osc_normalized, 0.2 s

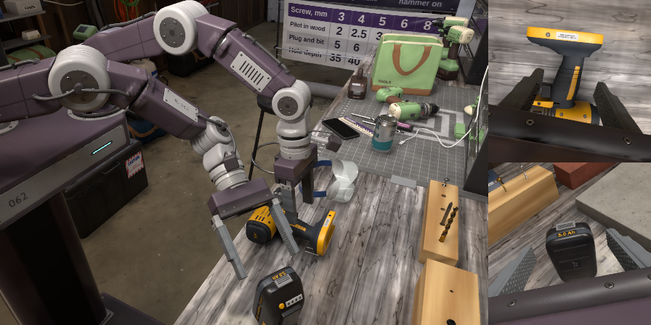R 599 29 142, 69 -46 -56, -54 -84 1, 100. L 593 232 103, 16 -1 -99, -13 -99 -1, 72. Camera 754 -369 638, -38 74 -56, 89 45 0

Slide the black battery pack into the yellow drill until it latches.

[0.098, -0.061, -0.128, 0.004, -0.011, 0.020, -0.82, 0.027, -0.003, -0.145, 0.000, 0.000, 0.000, -0.31]
